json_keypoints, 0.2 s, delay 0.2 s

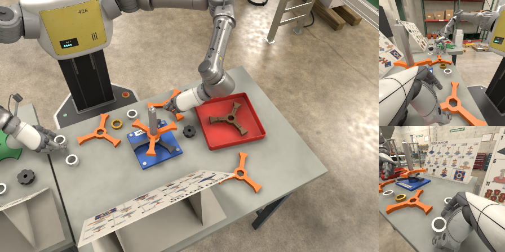R 485 -211 22, -14 53 -84, 97 26 0, 34, tips 13 16 134, 16 86 136, 7 47 80, -11 43 71. L 529 235 58, -54 -10 -84, -17 99 -1, 38, tips 13 -14 134, 16 -88 136, 7 -47 80, -11 -43 71. Base. Camera 1185 -99 997, -47 30 -83, 46 89 6
{"right": {"points": [502.4, -274.6, 122.8, 459.2, -218.2, 22.4, 511.3, -204.1, 22.4], "thumb": [12.9, 15.9, 134.0], "index": [16.3, 85.6, 135.6], "middle": [7.0, 46.7, 80.1], "ring": [-10.5, 43.2, 71.2]}, "left": {"points": [593.7, 247.0, 158.2, 524.3, 263.8, 57.5, 534.0, 206.8, 57.8], "thumb": [12.5, -13.7, 133.8], "index": [15.8, -88.1, 135.5], "middle": [6.9, -47.3, 80.0], "ring": [-10.7, -43.5, 71.1]}, "base": [0.0, 0.0, 0.000]}

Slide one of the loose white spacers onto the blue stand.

{"right": {"points": [501.4, -272.0, 118.6, 458.9, -215.5, 18.1, 509.9, -201.7, 18.2], "thumb": [12.7, 17.0, 134.0], "index": [16.3, 83.6, 135.6], "middle": [7.1, 46.7, 79.6]}, "left": {"points": [593.6, 246.8, 158.4, 524.3, 263.8, 57.7, 534.0, 206.5, 58.1], "thumb": [11.9, -13.9, 133.8], "middle": [6.9, -47.5, 79.5], "ring": [-10.7, -43.3, 70.4]}, "base": [-0.1, 0.1, 0.000]}
